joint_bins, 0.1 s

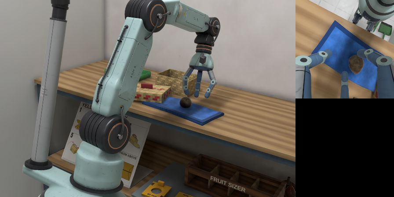R joints 8 9 86 -7 93 -94, 399 -87 76, -37 -10 -92, 3 99 -12, 66, tips 0 -41 147, 35 20 147, -35 20 147. Torso joints 57. Base. Camera -813 -689 536, 78 53 -34, 57 -82 4

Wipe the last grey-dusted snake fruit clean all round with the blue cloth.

136 127 130 144 125 105 137 128 128 128 128 128 128 128 128 128 128 128 128 128
